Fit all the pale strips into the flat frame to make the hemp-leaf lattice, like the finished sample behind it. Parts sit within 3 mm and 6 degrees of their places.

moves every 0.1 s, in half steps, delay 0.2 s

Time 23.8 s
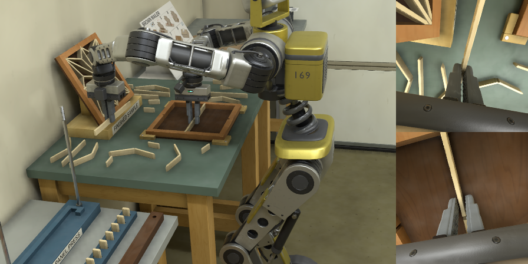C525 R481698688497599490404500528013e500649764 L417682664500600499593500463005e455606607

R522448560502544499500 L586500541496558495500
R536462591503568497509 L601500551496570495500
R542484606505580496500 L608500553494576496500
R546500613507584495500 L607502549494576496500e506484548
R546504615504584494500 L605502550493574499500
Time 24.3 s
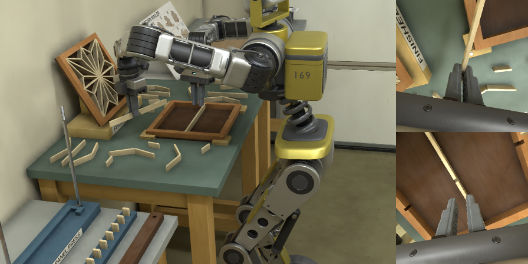C525 R488687706495600494426500568022e511643778 L440682675502600495559495419005e456603612

R546506615502584495500 L606502552493574499500
R547508612501586493500e636476551 L606506552493576499500
R545510607501582493500e634470535 L597520547494570501500
R543516601501576493500 L584536542496560500500
R533520579502560495500 L559542531497542499500
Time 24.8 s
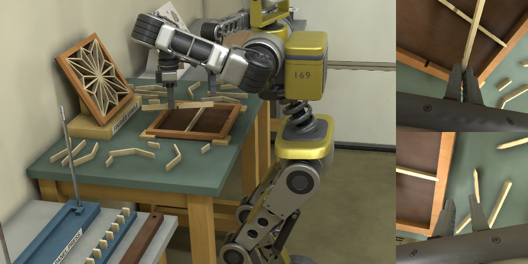C525 R500689734497600498490501600022e539640792 L466683688497599488498488401005e458601626

R519524548501536497500 L529540516498522501500
R507520521502516499500 L508528503
R502510505 L500512500
R501502502500500500500
hold
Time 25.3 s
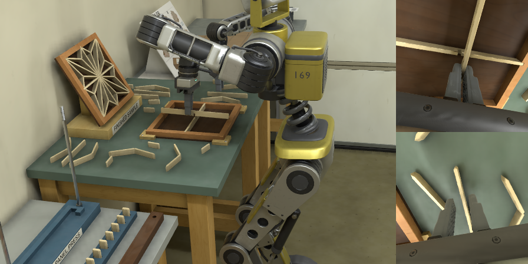C525 R506694748500600500529500596022e561635794 L477693693493599487472486405005e460605639

L500500500
R498504501 L499500503
R498514501 L500500509499500498500
R500520500 L500500509
R500522500 L500504504
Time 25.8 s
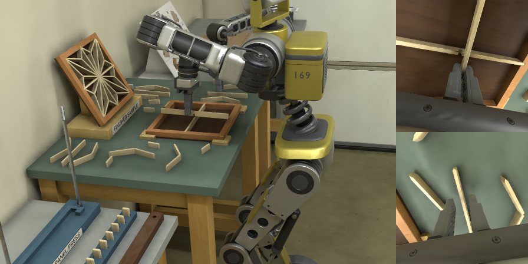C525 R506695749500600499529501596022e562635794 L477693693493599487472486405005e460605639

R500522500 L501506502501500502500
R500516500
R500510500 L501502502501498502500
R500504500 L501502502501496502500
R500502500500500500478 L501502502504498500500
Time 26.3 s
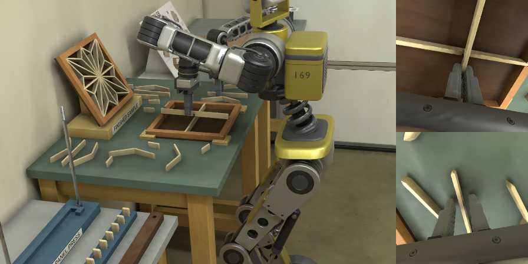C525 R506700749500600499529501596022e561637794 L477694694493599487472486405005e460606641

L500502500514500496500
L504502498514500496500
L507502497507500497500
L505502498501500497500
L504504498498500496500
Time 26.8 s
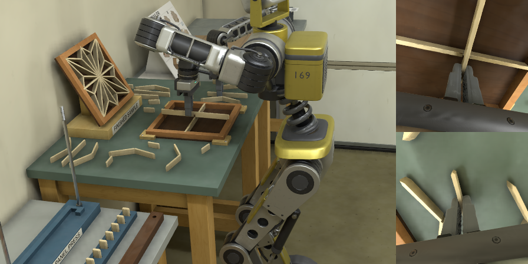C525 R506701749500600499529500596005e561637794 L478694694495600495473493404005e459606637

R500488500 L503506501498502495500
R500468500 L503504503
R500452500 L504502505499504498500
R501446502 L504502505501504497500
R501456502 L502504504505502496500
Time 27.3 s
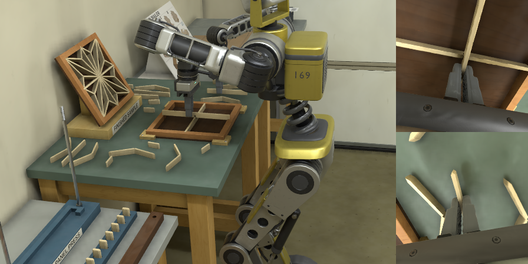C525 R506696749500600499529501596005e562636794 L478695695497600494472493404005e458608637

R500478500 L500506500509500496500
L500508500509500496500
L500506500505500498500
L500504500
L503504503502500499500
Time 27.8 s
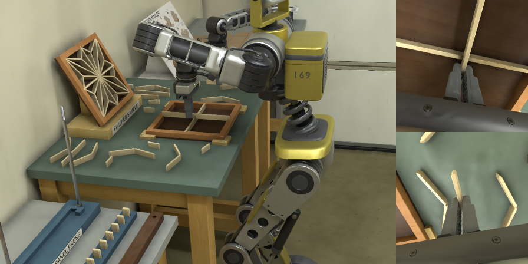C525 R506688749500600499529500596005e562634795 L478696695500600499471500404005e457609634

L501504502
L495502498
L496502495
L500502496
L502502499
